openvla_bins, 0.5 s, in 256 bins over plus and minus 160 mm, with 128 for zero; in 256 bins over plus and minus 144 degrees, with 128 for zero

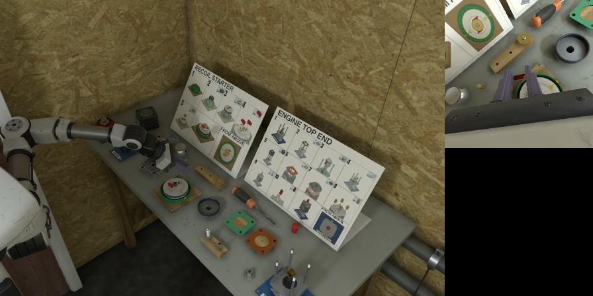R -128 69 1405, 68 46 56, 18 64 -75, 23. Base. Camera 1886, 0 -77 -64

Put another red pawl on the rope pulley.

112 149 116 128 111 113 0 128 128 128
